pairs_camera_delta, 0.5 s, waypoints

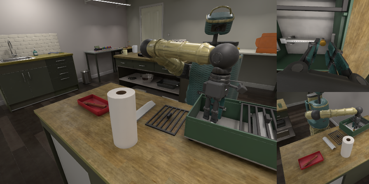R 299 92 569, 4 92 39, -77 28 -58, 28. Camera 453, -4 -92 -39

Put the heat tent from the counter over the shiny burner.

position x=-26 y=-109 z=-26 rotation rx=-2.9 ry=+5.6 rz=+4.5
